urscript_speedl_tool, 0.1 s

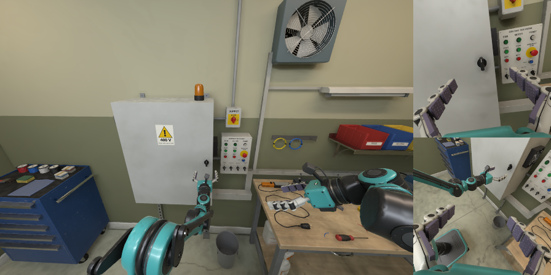R 246 377 377, -59 63 51, 72 11 69, 116. L -5 552 766, 4 -1 100, 100 -6 -4, 116. Camera 1791, 0 37 93, 100 0 0

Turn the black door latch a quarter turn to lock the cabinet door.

speedl(in_tool([0.000, 0.000, 0.000, 0.00, 0.00, 0.00]), a=5) # right
rq_move(0) # right
speedl(in_tool([-0.003, -0.004, -0.042, 0.00, 0.00, 0.00]), a=5) # left
rq_move(0) # left
